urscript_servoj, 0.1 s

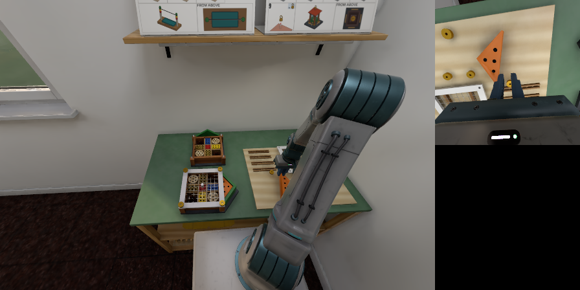R joints 35 27 5 124 -4 28 -24, 412 -211 120, 1 0 -100, 6 100 0, 14. Torso joints 559. Base. Camera 4 144 772, 69 -5 -72, -7 -100 0
servoj([0.6144, 0.4699, 0.0826, 2.1688, -0.0623, 0.4936, -0.4265])
rq_move(224)
set_torso([0.559])
set_base([0.000, 0.000, 0.0000])

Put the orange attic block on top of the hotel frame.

servoj([0.6612, 0.5043, 0.0273, 2.1687, -0.0189, 0.4616, -0.3623])
